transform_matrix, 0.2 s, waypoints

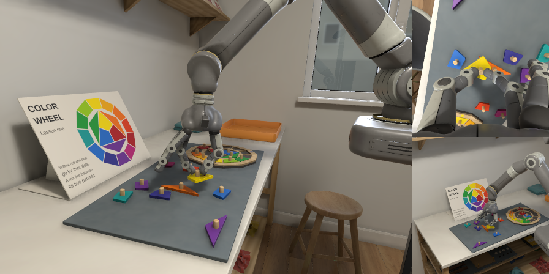R 512 344 89, -2 9 -100, 82 57 4, 9, tips 0 -15 176, 30 106 171, 0 17 178, -30 105 171. Camera 121 934 341, 52 -82 -23, -84 -54 4
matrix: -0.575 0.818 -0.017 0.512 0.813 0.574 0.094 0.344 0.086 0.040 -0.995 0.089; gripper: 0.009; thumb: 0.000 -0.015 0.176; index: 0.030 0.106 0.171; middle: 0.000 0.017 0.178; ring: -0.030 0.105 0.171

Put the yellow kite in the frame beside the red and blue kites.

matrix: -0.296 0.955 0.013 0.529 0.951 0.293 0.094 0.293 0.086 0.040 -0.995 0.089; gripper: 0.000; thumb: 0.000 -0.011 0.174; middle: 0.000 0.011 0.175; ring: -0.030 0.106 0.171
